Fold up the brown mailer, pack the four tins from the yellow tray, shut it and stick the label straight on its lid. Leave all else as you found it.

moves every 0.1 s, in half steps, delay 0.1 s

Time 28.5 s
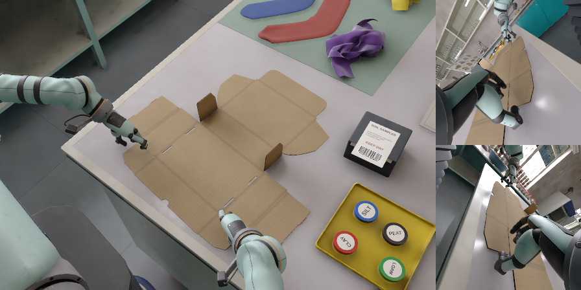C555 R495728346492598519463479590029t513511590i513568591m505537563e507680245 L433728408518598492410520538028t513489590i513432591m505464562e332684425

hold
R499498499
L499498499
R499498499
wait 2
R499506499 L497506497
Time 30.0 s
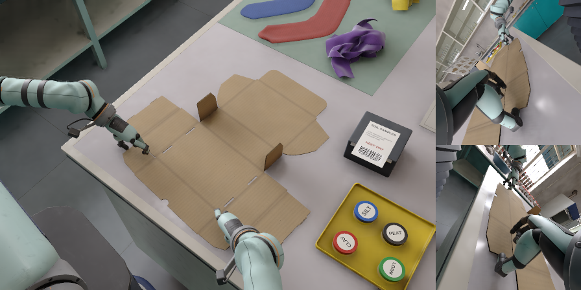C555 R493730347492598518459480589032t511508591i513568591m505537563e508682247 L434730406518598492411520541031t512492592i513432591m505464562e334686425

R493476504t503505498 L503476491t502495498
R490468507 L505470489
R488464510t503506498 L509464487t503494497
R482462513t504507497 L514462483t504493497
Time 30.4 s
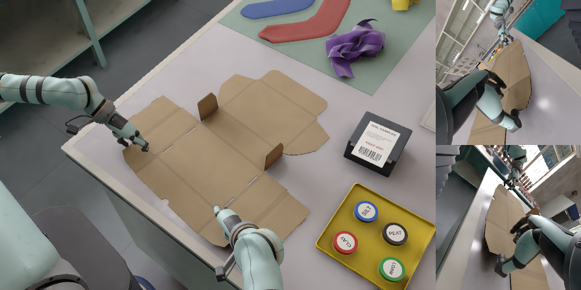C555 R493726348492598518458480589032t511508592i513568591m505537563e509680248 L435726406518598492411520542032t510492592i513432591m505464562e335683426

R478462521 L521462478t505493497
R471464528t504507497 L527466471
R466470534t504505498 L533472465t505495498
R460480539 L538480462
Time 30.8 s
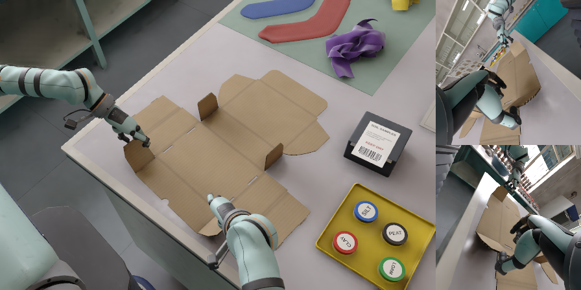C555 R489716351492598518458480589027t512512590i513568591m505537563e512677251 L438716402518598492411520542027t512487590i513432591m505464562e339680429

R458488542 L541488459t504501499e550530500
R456498544501506501500t503497500 L542496458500494497500t503503500
R459504544501512501500t502496501 L541504459500486497500t502505501
R462510538501518501500t501495501 L537508461499482499500t500505501
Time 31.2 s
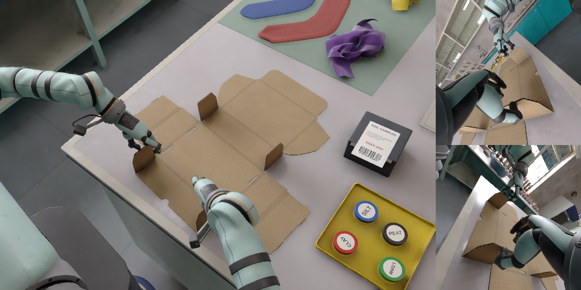C555 R481713360492598518460481590023t515517589i513568591m505537563e514680262 L447713394518598492411520540023t516484589i513432591m505464562e351685430

R464516532503522500500t500496501e477552536 L533516465500480497500t499505501
R475528526506524500500t499496500e468562522 L526528475501476496500t498504500
R487538520506524500500t498497500 L519538485500474494500t498503500
R488540516504516501500 L515540490498484496500t498502500
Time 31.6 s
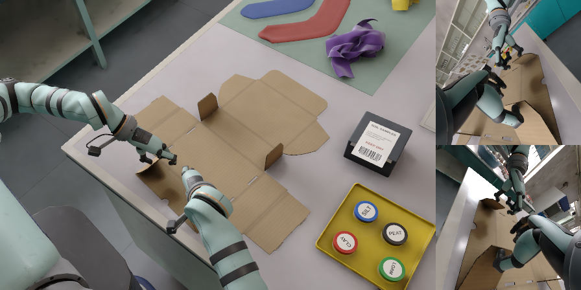C555 R474718368494598520474479594028t516512590i513568591m505537563e510691270 L455718387520598495406521526028t515489590i513432591m505464562e359695425

R488534513504506501500t498498500 L512534490498494496500
R492524509 L508524491
R494514503t499499500 L503514494501500499500
R497506500 L500508497t499500499
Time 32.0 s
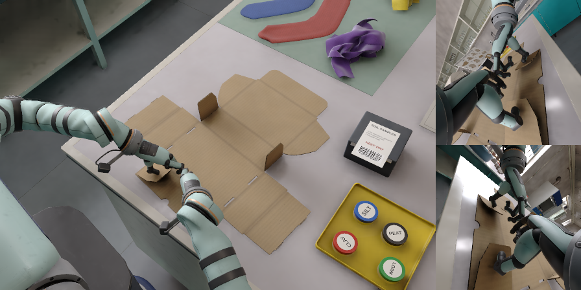C555 R472726371495597523481476595030t513510591i513567591m505537563e504699271 L459725385523597495405524518030t513490591i513432591m505464562e359702419

R497502500501500499500t500500499 L500504494
R497500500t500501499 Lt499499499
Ri500502500
L500498497i500499501
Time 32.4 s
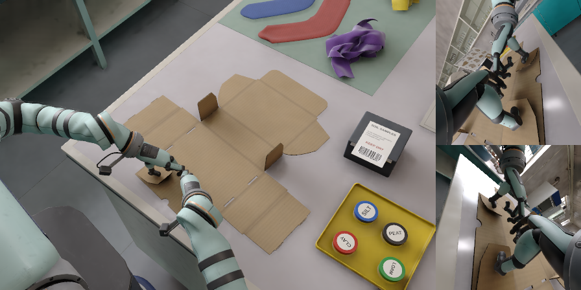C555 R472727371495597524482475595029t513510591i513566591m505537563e503700270 L459727385524597495405524518029t512490591i513433591m505464562e359703418

Lt501500500
R497492500i500503500 L499492499
R501466493497494500500 L492468503503508503500
R509444484494486497500i500503500 L488442510503514506500
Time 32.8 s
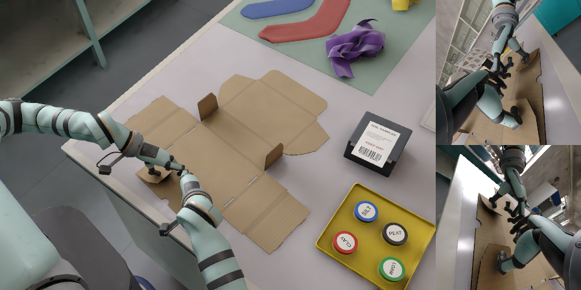C555 R472726371495597524481475595029t513511590i513567591m505537563e503700270 L458726385524597495405524519028t513489590i513432592m505464562e359703418

R522452471491472495500i500501500 L495432526502514510500
R527470460487462496500i500499500 L508432541505514515500i500500499
R528484455486460498500 L523446549508514521500
R527492454486460498500 L534462551509516525500
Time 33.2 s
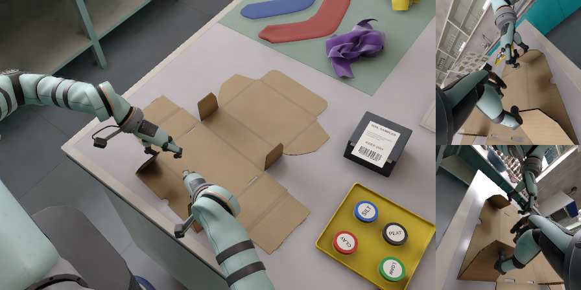C555 R477718364494599515460483590029t513511590i513569591m505537563e513685269 L459712392514599496406515529029t513489590i513432591m505464562e363689429

R521496454483462498500 L538478550512516531500
R513500457480466501500 L538494544514516535500
R500504459477474504500 L538512533515514536500
R492504462478480506500 L535524522517512535500
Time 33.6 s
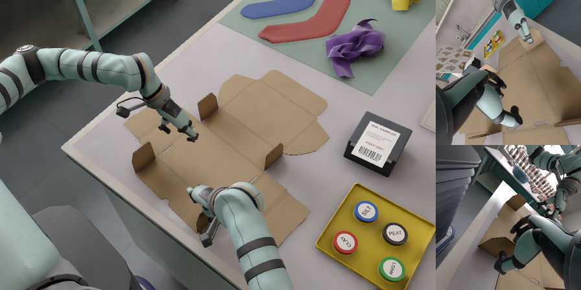C555 R481718354492600501437495578029t513511590i513568591m505537563e517675266 L467710403490599505410489541029t513489590i513432591m505464562e379674433

R492500476485488505500 L517518511511506521500
hold
R496496499497498500500 L497498500503500500500
hold
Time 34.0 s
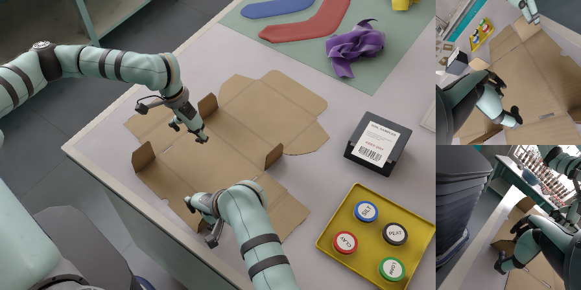C555 R480719350490599491432500573029t513511590i513568591m505537563e518673267 L470713405477597511414474544029t513489590i513432591m505464562e390670431

hold
hold
hold
R500500500
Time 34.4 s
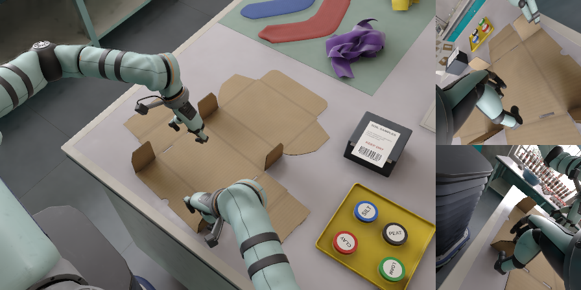C555 R480719350490599490432500573029t513511590i513568591m505537563e518673268 L470713405477596512414474544029t513489590i513432591m505464562e391670431

hold
R497498500
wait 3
Lt509495503i500492503m500500505
Lt529481504i503473504m499489528
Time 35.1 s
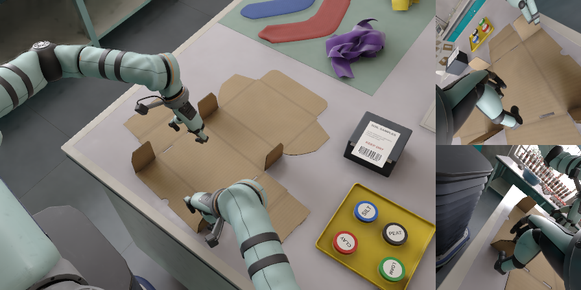C555 R480719350490599490432500573029t513511590i513568591m505537563e518673268 L470713405477596512414474544029t513489590i513432591m505464562e391670431

Lt541464496i509457496m498452543
Lt535450483i511457485m500416522
Lt517454478i512473483m501420493
Lt504472484i509489489
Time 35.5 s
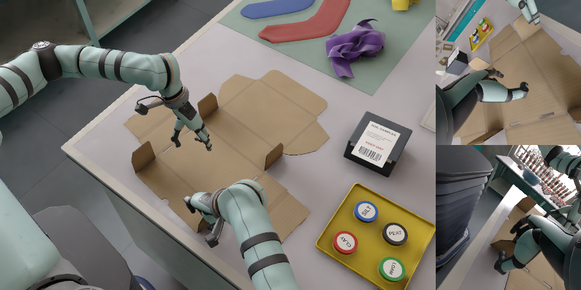C555 R480719350490599490432500573029t513511590i513568591m505537563e518673268 L470713405477596512414474544041t556457589i520388589m503418608e391670431

Lt499488493i505497496m501481482
Lt496494498
Rt500502500i500497500 L499500499t497497499
R497498500t501505500i501495500 L499516499
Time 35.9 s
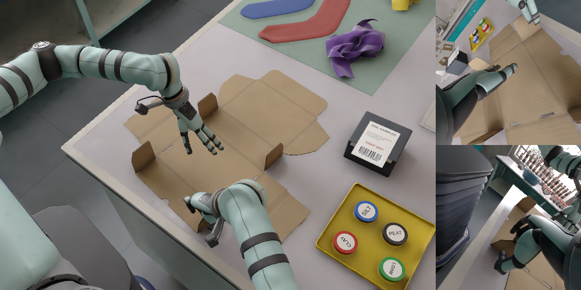C555 R480719350490599490432500573029t513511590i513568591m505537563e518673268 L470713405477596512414474544043t560429574i529377579m505369584e391670431

R496498502 L497532497e498530490
R496496502500502500500t501504500i501495500 L497538497
Ri500495500 L497538497499502499500
R496496502i500495500 L498538496
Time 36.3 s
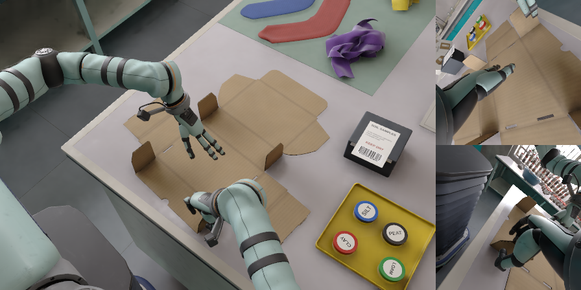C555 R480719350490599490432500573022t514516590i514563591m505537563e518673268 L470720405477596512414474544041t557427573i529377578m505368582e390675429

Rt500501500i500495500 L498536496
Rt500502500i501495500 L497524497
Rt500504500i500495500 L497514500
R497496500t500504500i500495500 L499508499
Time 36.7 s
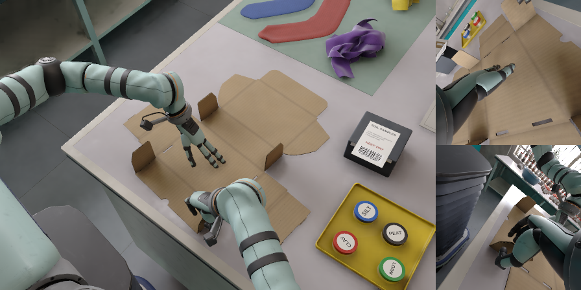C555 R479719351490599490432500574017t514518590i514556591m505537563e518673269 L470728405477597512414474545042t558427573i529377578m505368582e390679428

Rt501504500i501495500 L499508499
R499498501t501504500i501495500 L497508500m499501502
R499498501t501504500i501495500 L499508499
Rt500504500i500495500 L500508500m499503504
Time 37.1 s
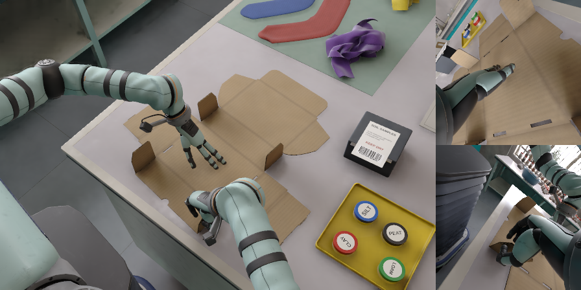C555 R479719351490599490432500574009t515523591i515551592m505537562e518673269 L470729405479597511414476545043t558427573i529377578m505366579e389681427

Rt500504500i500495500 L499508499
R500498500t500504500i501495500 L499510499m499504505
R499498501t500501500 Lm499504505
Rt500501499i500499499m500500499 L499510499m499505506
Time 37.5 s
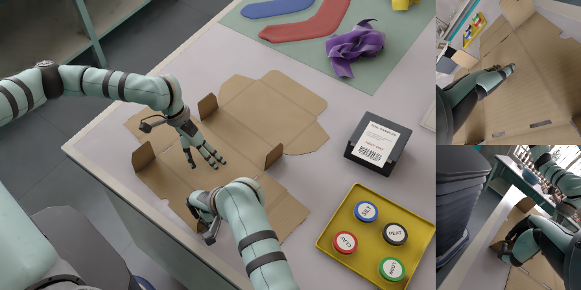C555 R479719351490599490432500574002t515527591i516545592m505537562e518673269 L470730405480597510413478545042t558427573i529377578m505366579e388681427

Rt500504497i500497497m500500497
Rt501508495i501494495 Lm499505506
Rt501508496m500500497 Lm499506506
Rt501510496i501494497m500500497 Lm499506506
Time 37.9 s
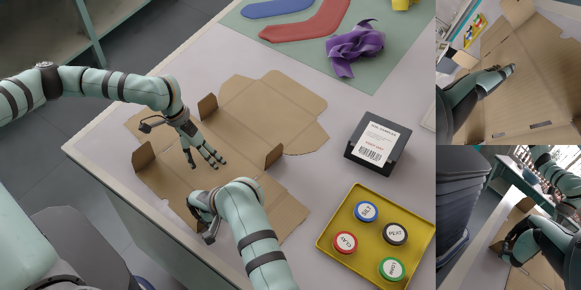C555 R479719351490599490432500574000t515528590i517541589m505538561e518673269 L470730405481598510413479545042t558427573i529377578m505367580e388682427

Ri501494498 Lm499506506
Rm500500497 Lm500505505
R501496499i501494497 Lm500505504
Rm500500498 Lm500504503
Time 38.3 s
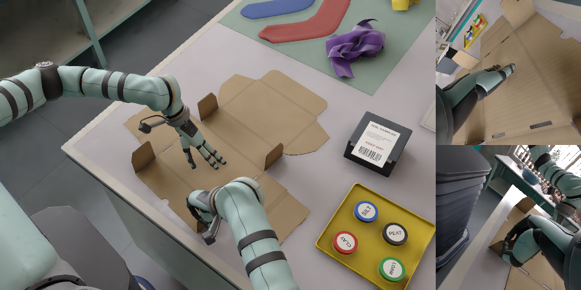C555 R479719351490599490432500573000t515528590i517540590m505538558e518673269 L470730404482598510413479545042t558427573i529377578m505367581e388682427

Rm500500498
R500498500
Lm499505507
R503496503m500500498 Lm499506509
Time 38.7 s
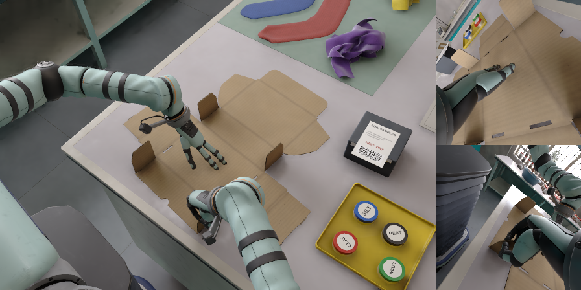C555 R479719351490599490432500574000t515528590i517540590m505539556e518673269 L470730405481598510413478545042t558427573i529377578m505366577e388682427

R506492505
R510488510 Lm499507510
R518484516 Lm500507510
R525482523 L500508500m500508511
